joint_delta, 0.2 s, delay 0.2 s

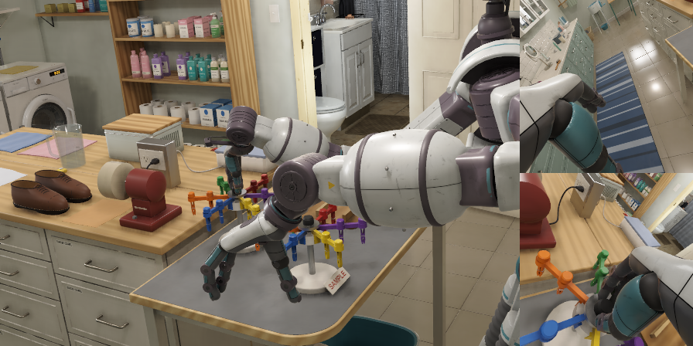R joints 51 11 -26 87 -12 -113 72, 787 -199 195, 0 2 -100, 47 -88 -1, 21, tips 21 36 153, 33 79 154, 9 76 154. L joints 84 113 -80 123 84 -46 15, 423 601 336, 0 0 -100, -100 0 0, 119, tips 21 14 152, 30 -130 154, 6 -130 154. Torso joints 554. Base. Camera 2 1582 952, 35 -87 -35, -94 -33 -9

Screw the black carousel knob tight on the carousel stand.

R503499497494498500499505t500497500i500502500m500503500 L500499500500500500500500 B500500500
